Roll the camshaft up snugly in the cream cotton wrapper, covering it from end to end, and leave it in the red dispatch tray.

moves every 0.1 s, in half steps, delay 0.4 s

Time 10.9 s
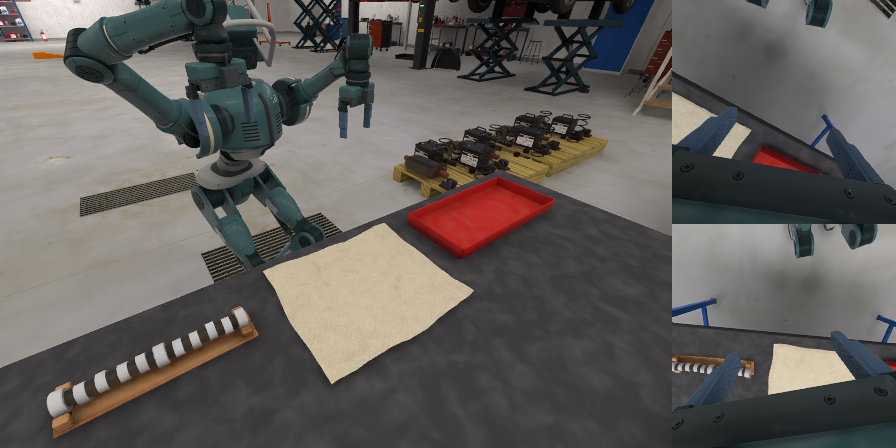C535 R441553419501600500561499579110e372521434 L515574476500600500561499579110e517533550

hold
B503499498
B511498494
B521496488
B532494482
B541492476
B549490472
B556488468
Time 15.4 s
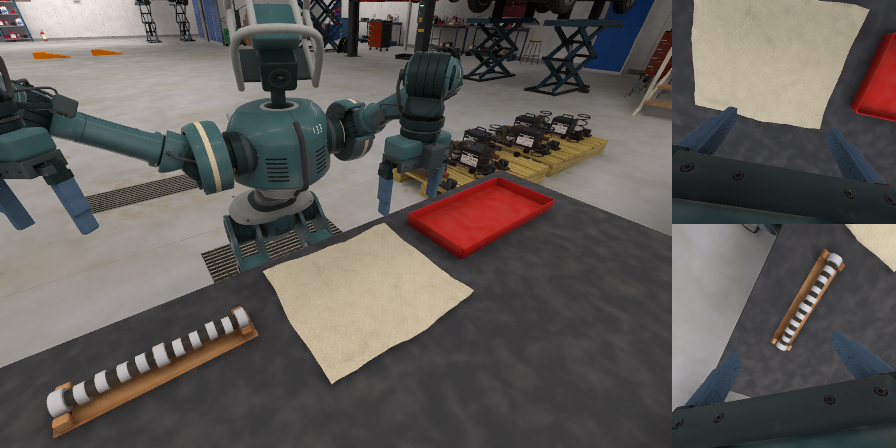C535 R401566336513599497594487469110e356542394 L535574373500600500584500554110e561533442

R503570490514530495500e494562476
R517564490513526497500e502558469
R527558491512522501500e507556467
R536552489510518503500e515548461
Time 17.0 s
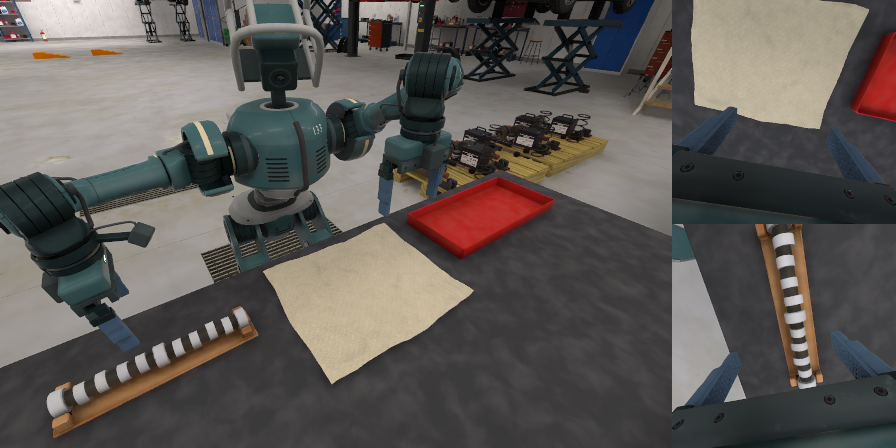C535 R420601328506600505557501418110e364575370 L535574373501600500584499554110e561533442

R509498498e508496494
R504498499
hold
hold
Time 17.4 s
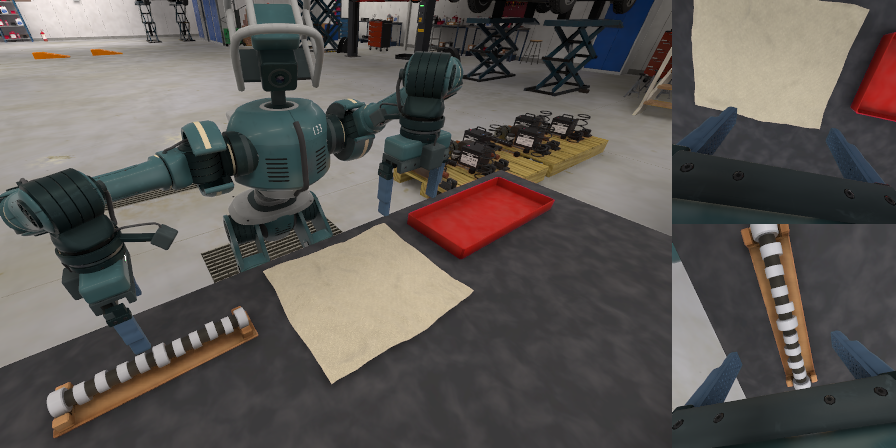C535 R425600327501600501554500416110e367574367 L535574373501600500584499554110e561533442

R500502500500500500460 L500506506500494500460
L500512516500488500460
R500504500 L500522529500478500460
R500506500 L500528539500470500460
R500506500 L500534546500464500460
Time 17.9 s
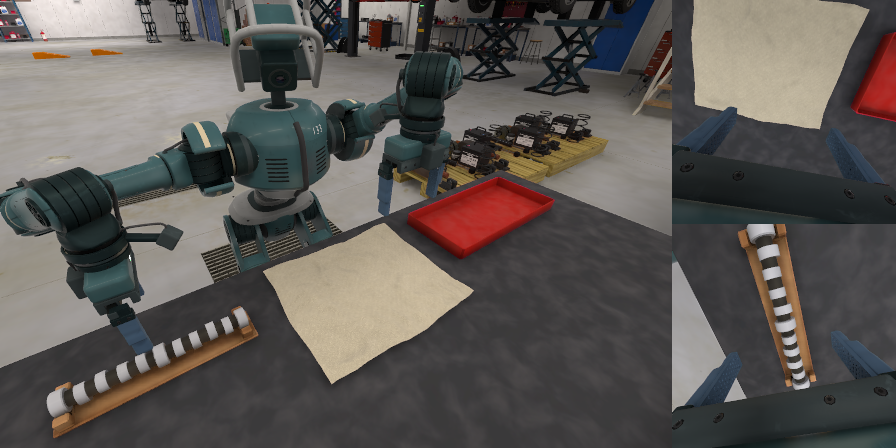C535 R425600327500600500554500416109e367574366 L535574373501600500584499555110e561533443

R500506500 L502536548500462500460
R500506500 L501536550501462502460
R500506500 L500536548501462502500
R500506500 L500536548500462500500
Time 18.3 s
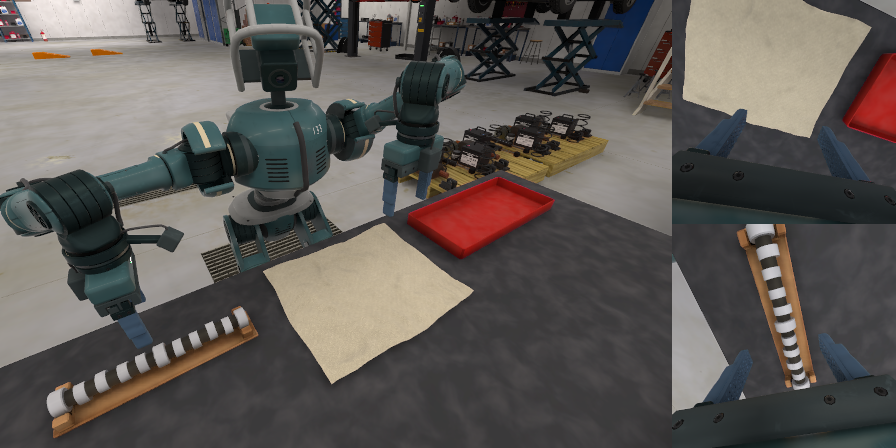C535 R425601327500600500554500416078e367574367 L535578379501600500575499567083e565533447

R500506500 L500536548500462500500e515494537
R500506500 L500534548502462501500
R500506500 L500534548502462501500
R500506500 L500536548500462500500
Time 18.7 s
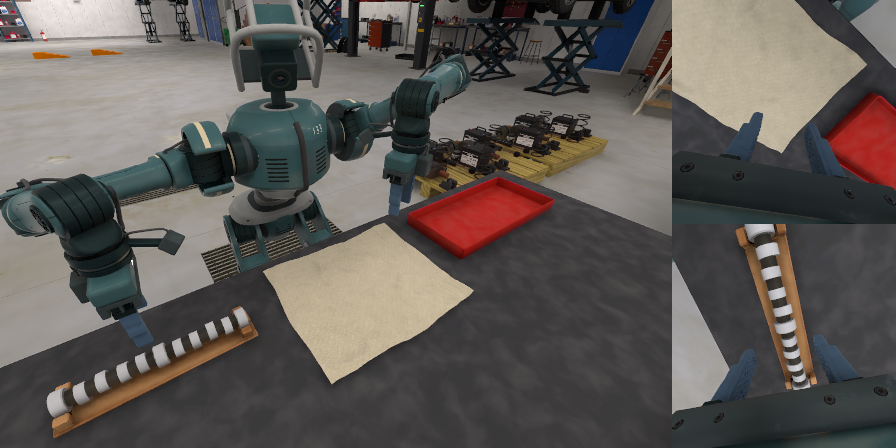C535 R425602327500600500554500416070e367574367 L535587391500600500549500587043e572534458

R500508500 L501536550500462500500
R500508500 L502536548500462500500
R500506500 L500536548500462500500
R500506500 L500534548502462501500e508500531
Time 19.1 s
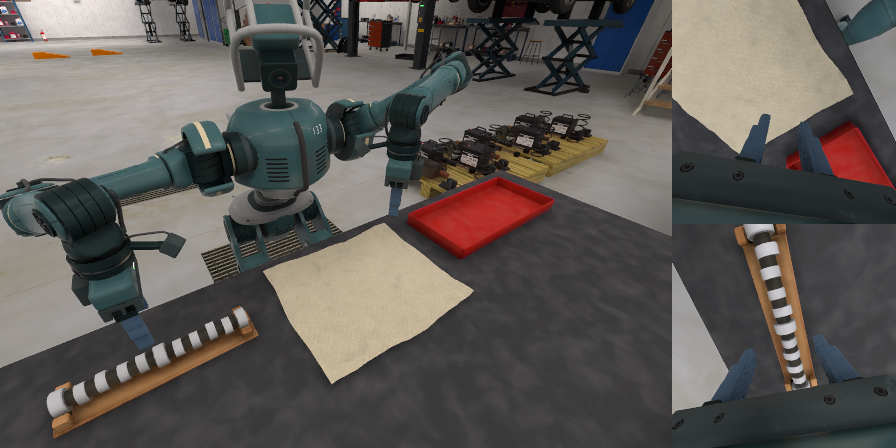C535 R425603327500600500554500416070e367574367 L535595401500600500522500598034e575533465

R500506500 L499536549501462502500e508500533
R500506500 L500536548500462500500
R500506500 L500536548500462500500
R500506500 L500534548500462500500
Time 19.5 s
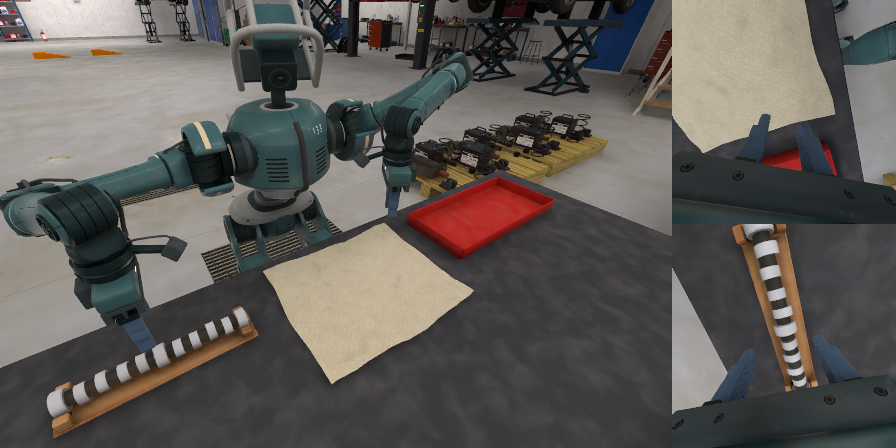C535 R425605327500600500554500416070e366575367 L535603412501600500493500600034e578534473

R500506500 L500532546500464500500
R500506500 L500528537502470501500
L499520527502478501500
R500502500 L500510515500488500500e510516509
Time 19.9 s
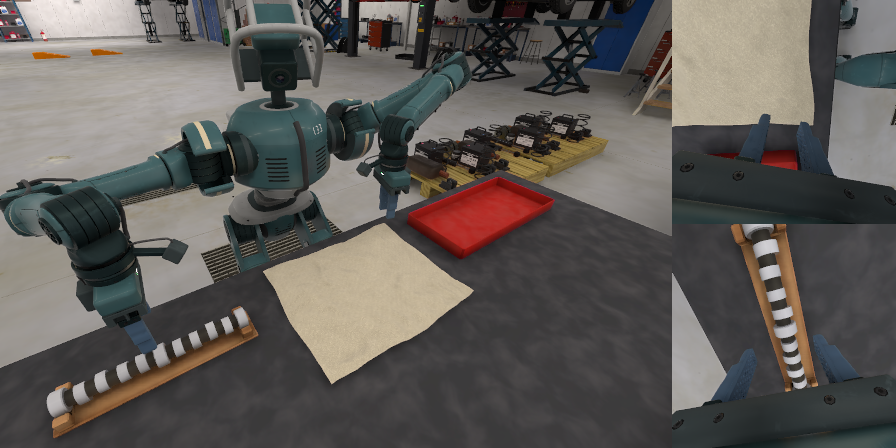C535 R425606327500600500554500416070e366575368 L535612423500600500465500594034e580535480

L500504506e509518505
Le504510499
hold
hold
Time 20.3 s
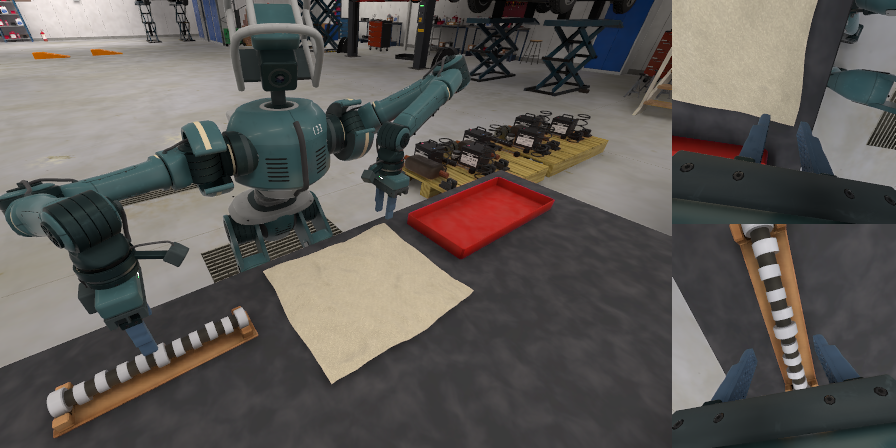C535 R425607327500600500554500416070e366575368 L535617429500600500447500585034e581537483

hold
R501522498
R502546499500498500490
R503566497
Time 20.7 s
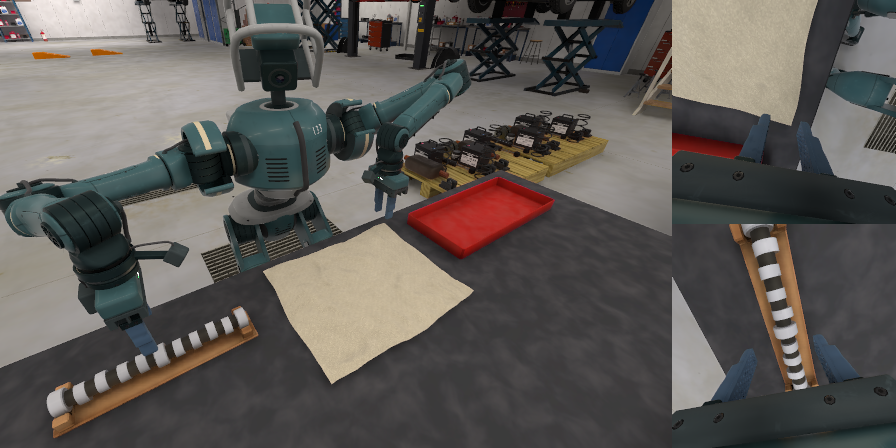C535 R425607327500600500554500416070e366575368 L535617430500600500446500584034e583539484

R503576497
R501560498
R500536500
R500514500
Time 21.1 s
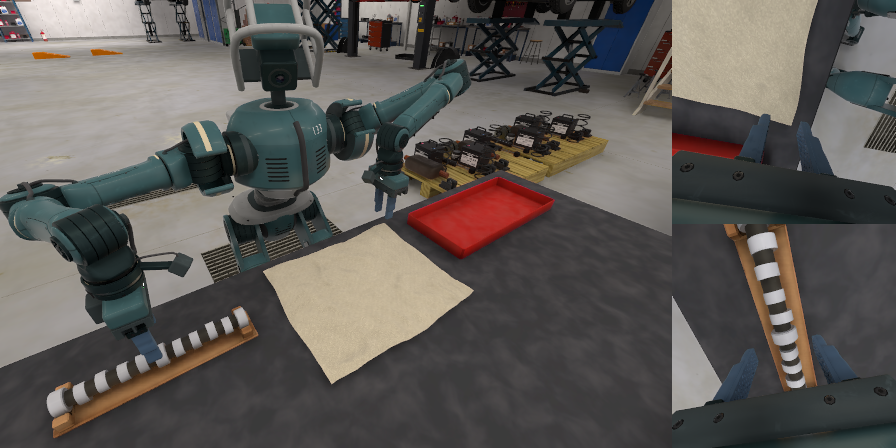C535 R426614326500600500555500416063e365576368 L535617430500600500446500584034e583539484

hold
hold
R500500500499500502462
hold
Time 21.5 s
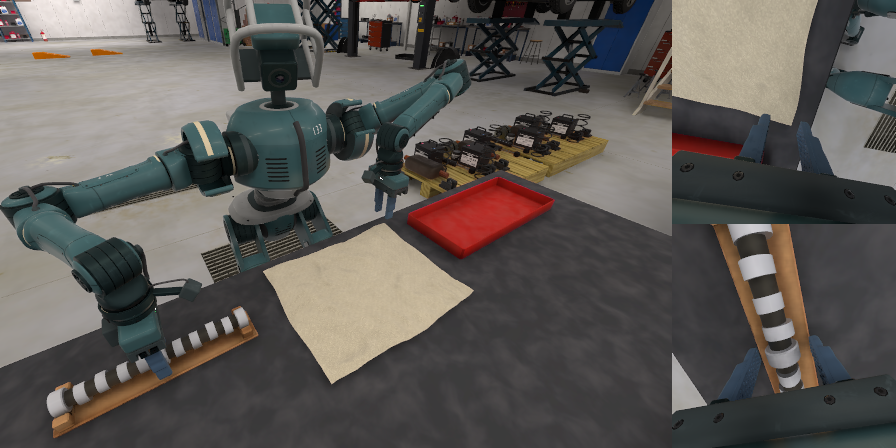C535 R426625326500600501555500416060e364578369 L535617430500600500446500584034e583539484

hold
hold
hold
hold
R502490501
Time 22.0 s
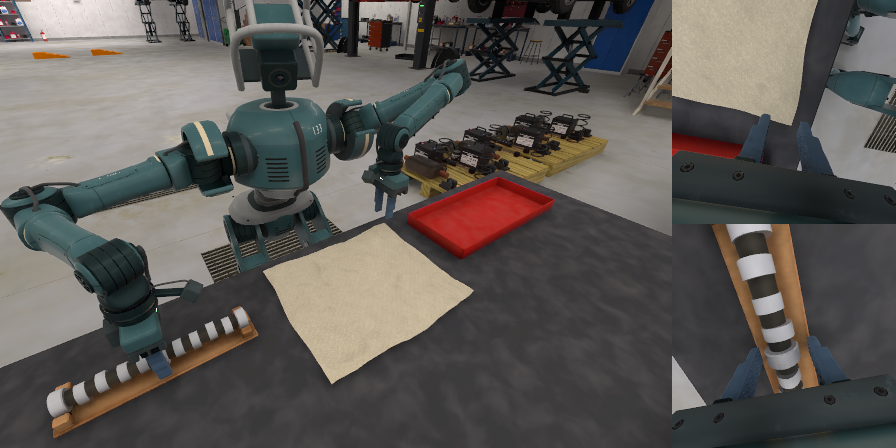C535 R426625326499600500555500416047e365578369 L535617430500600500446500584034e583539484

R504472501
R516450509499500498500
R537430523
R560428539
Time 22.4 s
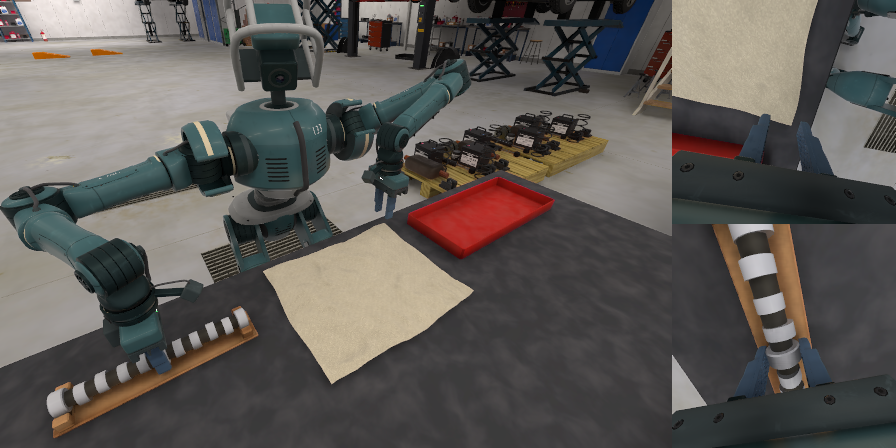C535 R426625326499600501555501416036e365578369 L535617430500600500446500584034e583539484

R580450551
R592474560e550494460
R594488565e557496459
R594490565e565498458
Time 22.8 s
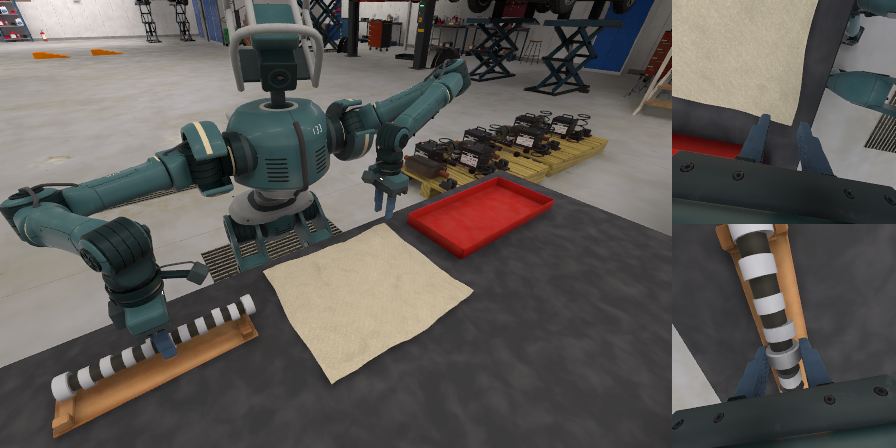C535 R431616329500600500554500416036e366577367 L535617430500600500446500584034e583539484

R595492563e576498458
R593492562502498499500e581496462
R593490562e588496466
R593490562e595496472 L499504502
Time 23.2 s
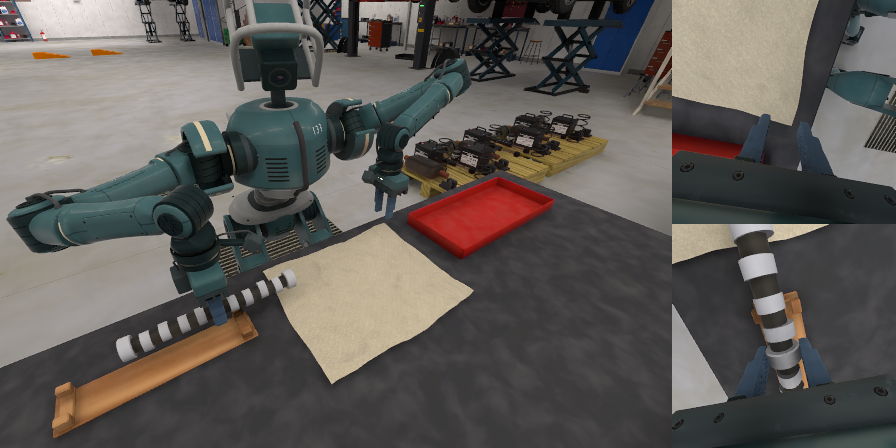C535 R453613344500600499554500416036e381577357 L535617430500600500446500584034e583539484

R595490563e599494477 L499506502
R595490563e604486485 L499508504
R595490563501500498500e603476493 L499510504
R593494562e601472500 L499512504
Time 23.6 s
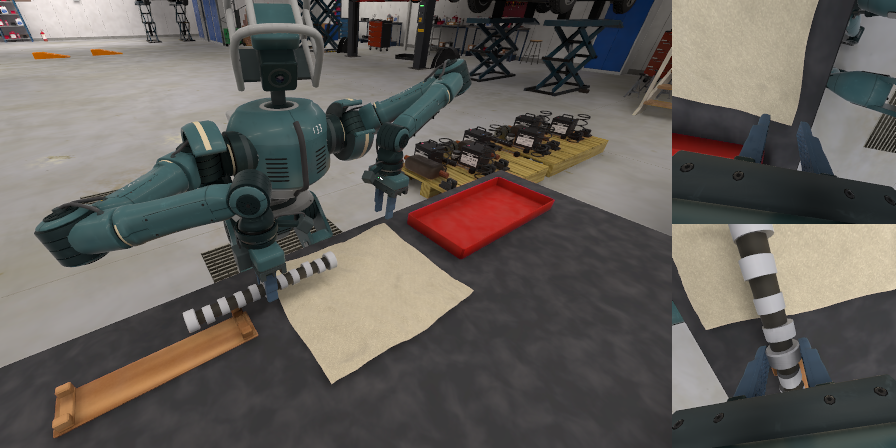C535 R473613358500600500554500416036e400576349 L535617430500600500446500584034e583539483

R588502559e595482507 L498512506
R584518556e594498513 L498512506
R580534551e587514517 L501512504
R563538542e566520516 L499510504
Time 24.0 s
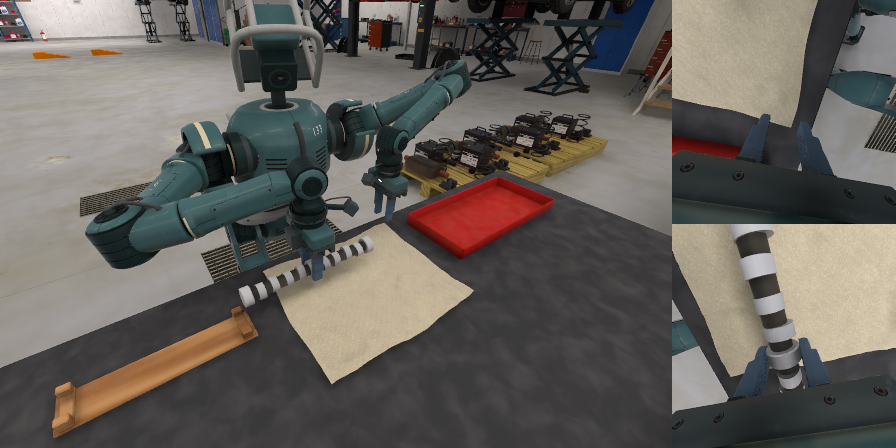C535 R494613371500600500554500416036e423573348 L535620430500600500446500584034e583540483

R542526528e544514512 L499506502
R521510514e520504510 L499502502
R507498504e506500502
Re500496500
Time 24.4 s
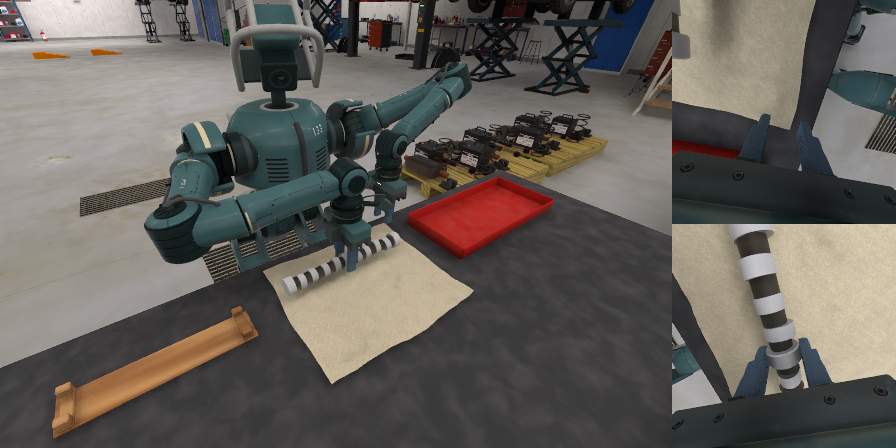C535 R510621383500600500554500416036e442575351 L535622431500600500446500584034e584541482

R501488498500500500500
hold
hold
R499490502
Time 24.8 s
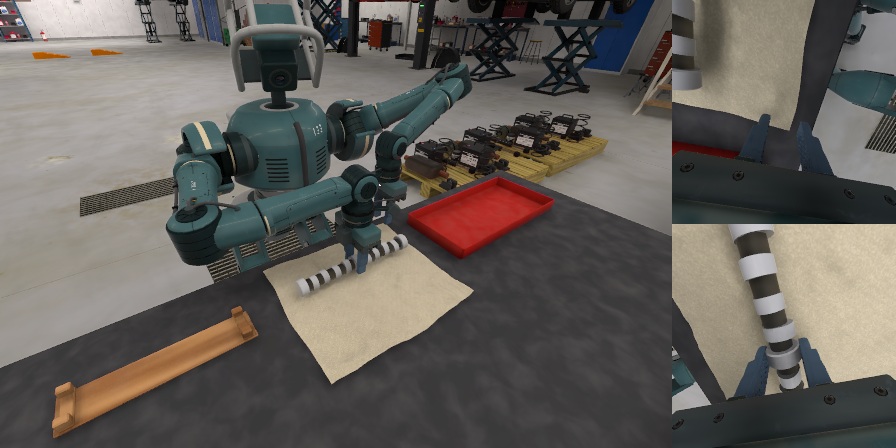C535 R513624384500600500554500416036e445576352 L535622431500600500446500584034e584541483

hold
R499490504 L498500501
hold
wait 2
R500496500
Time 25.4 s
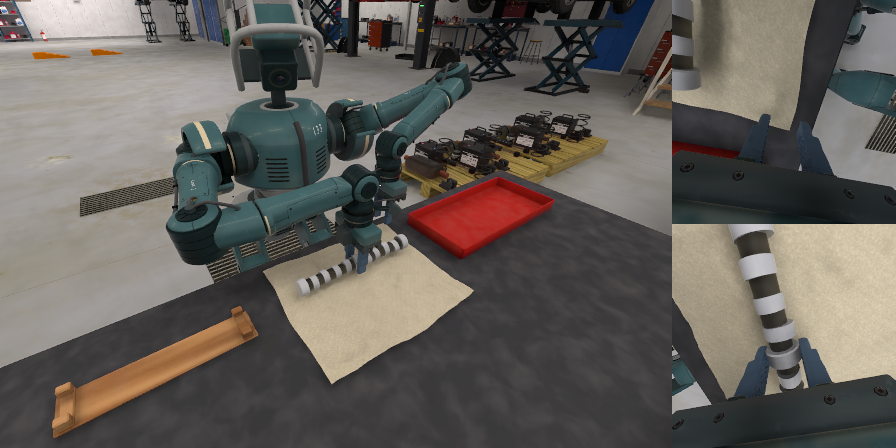C535 R513624384500600500554500416036e445576352 L535622431500600500446500584034e584541482

R501502498
R499508496
R499512496
R501508498 L499498502
R500508500500502500517
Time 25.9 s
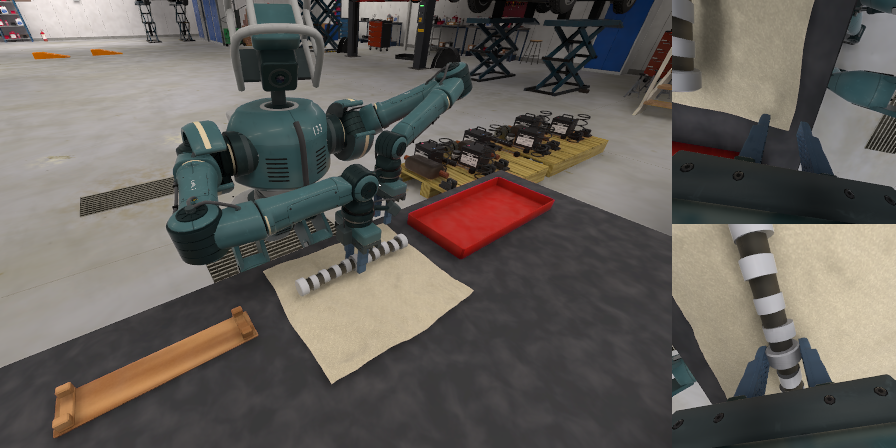C535 R513624385500600500554500416036e445577352 L535623432500600500446500584034e584541482

hold
hold
R500504500
R500502500
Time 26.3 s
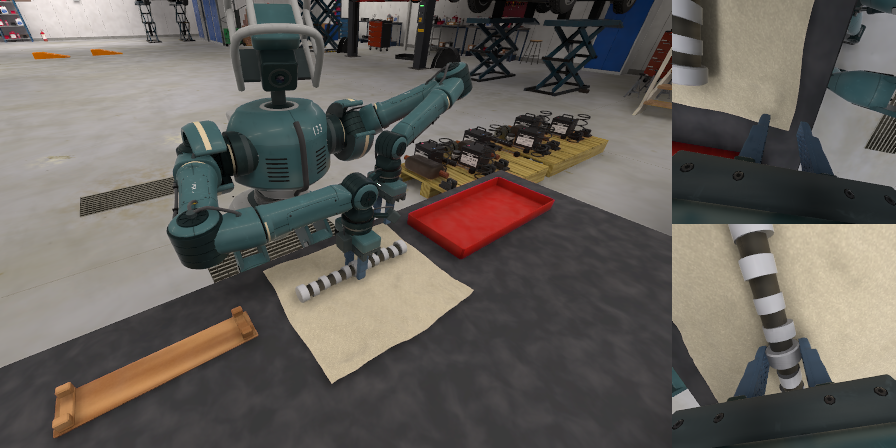C535 R513628384499600499554500416036e445578352 L535622432500600500446500584034e584541482

R496488499 L500500500
R489470495
R472456495
R455452496
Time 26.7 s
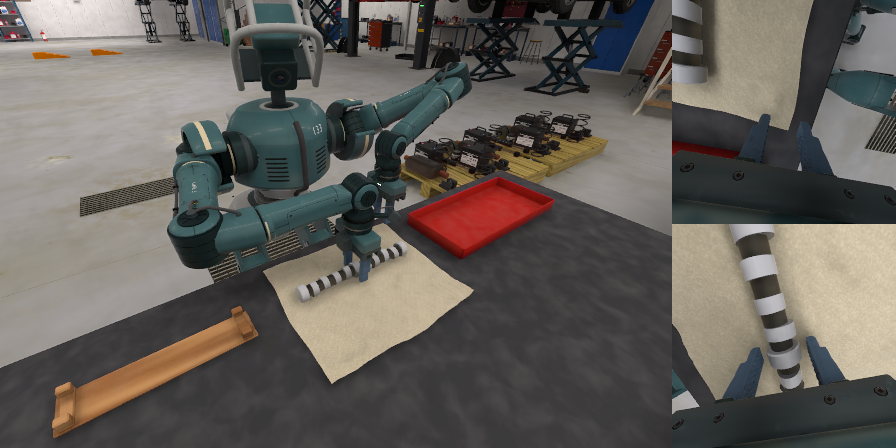C535 R513628384500600500554500416053e445579352 L535622432500600500446500584034e584541482

R430466500
R407484506500500500481
R396494509 L500502500
R392502510 L499504502e506514500
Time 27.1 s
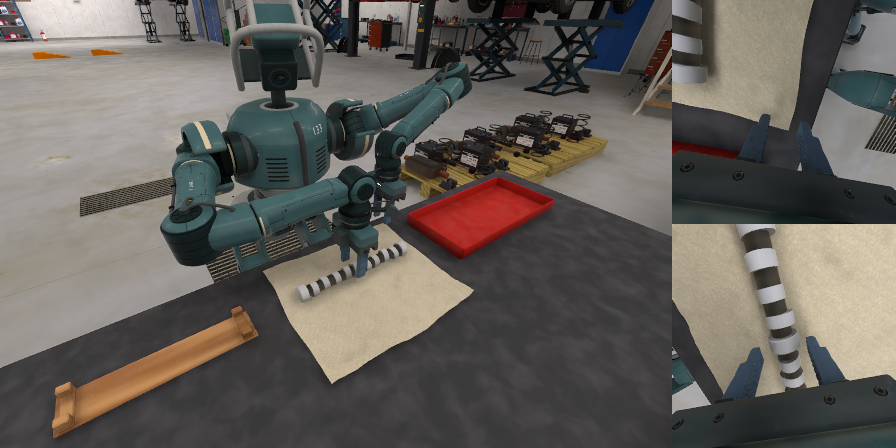C535 R509621383500600500554500416053e440575350 L535622432500600500446500584034e584541482

R392510510501500502500e401500498 L499508502e509522496
R400516510 L498512501e509518496
R412528509 L497514503
R428536507 L499512504
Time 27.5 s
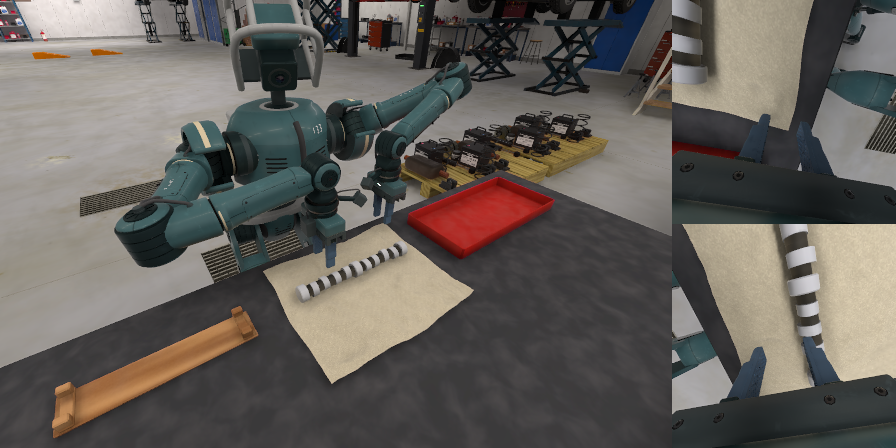C535 R492617384501600499554499416042e426574348 L535623432500600500446500584034e584541482

R449532503 L499508502
R471522500 L499506502
R487512501
R496504501
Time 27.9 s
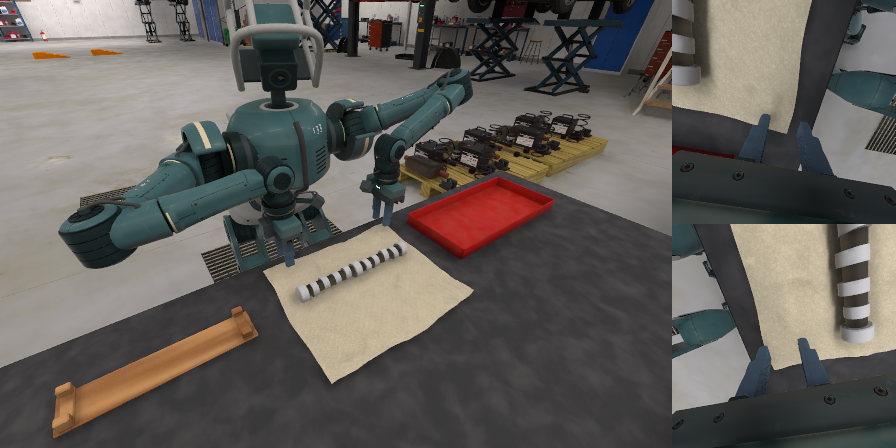C535 R468622386501600500554500416034e400577349 L534625432500600500446500584034e586545481

hold
hold
hold
hold
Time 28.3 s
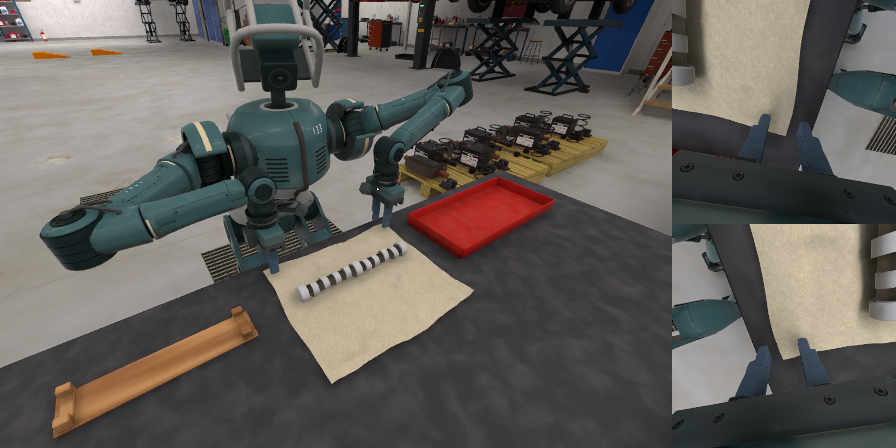C535 R463626386500600500554500416034e396578351 L534626433500600500446500584034e586545481

R502500499
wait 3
R498510499 L501510498
R499526498 L499526496
R501528498 L499528498
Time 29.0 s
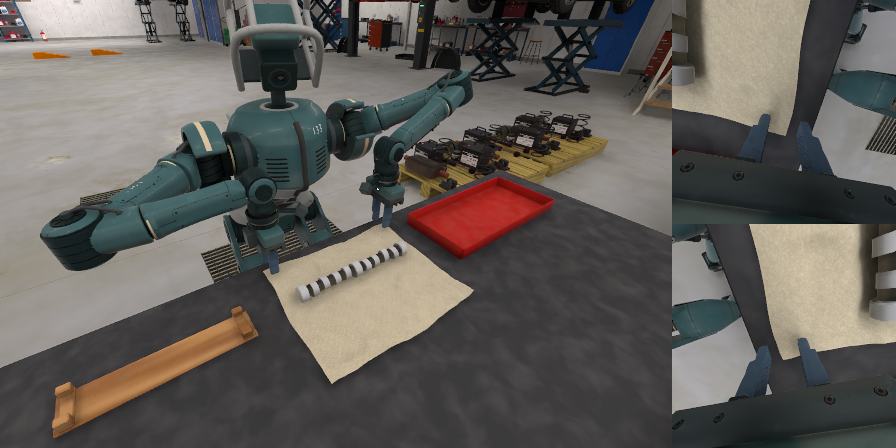C535 R463627386500600500554500416034e396579351 L534626433500600500446500584034e586545481

R500516500 L500516500
hold
R500506500 L500506500
R501504496502498501466 L503504497502500501466
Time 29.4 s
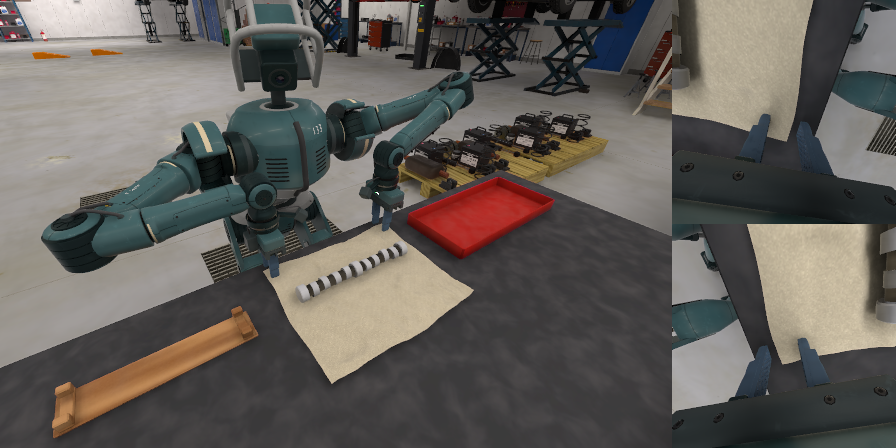C535 R463630386500600500554500416034e395581351 L534630432500600500446500584034e586547479

R505504491 L506502491
R508504488 L507502489
R508502488 L508502488
R506504491 L506502491
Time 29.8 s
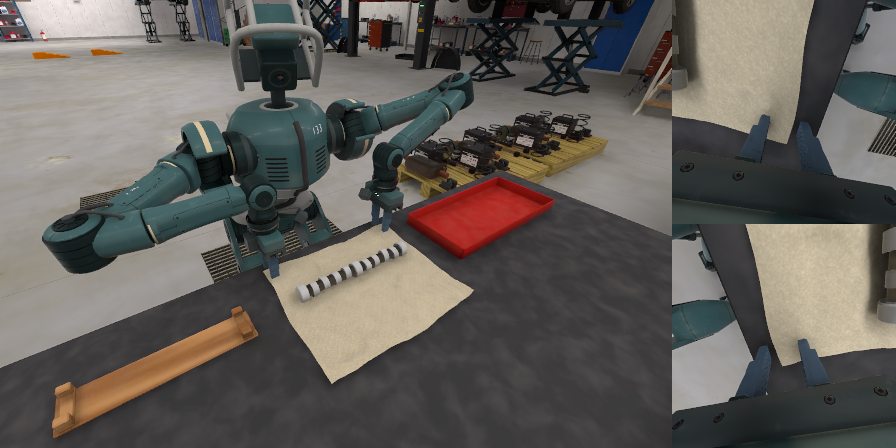C535 R463630385501600499554499416031e395581351 L535630432501600499446501584029e586547479

R504504493 L506502493
hold
L503502495
hold
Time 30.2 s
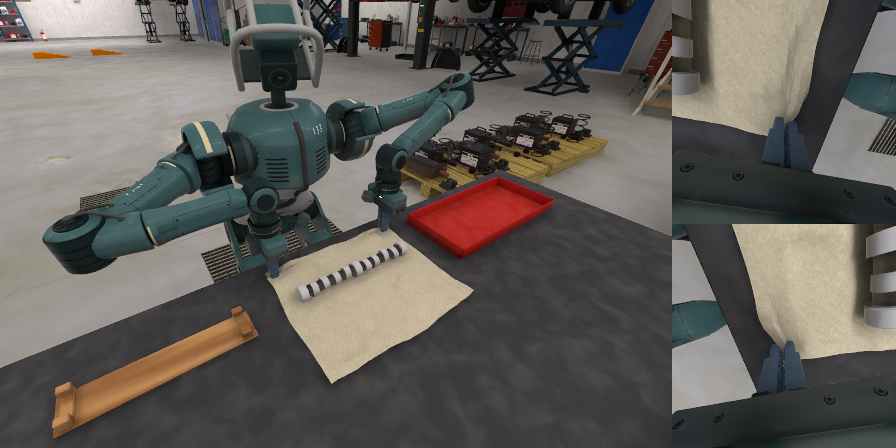C535 R464630383500600500554500416002e396581351 L536630429501600500446501584002e586547478

hold
hold
R504484493 L505484495
R508462488 L509462490
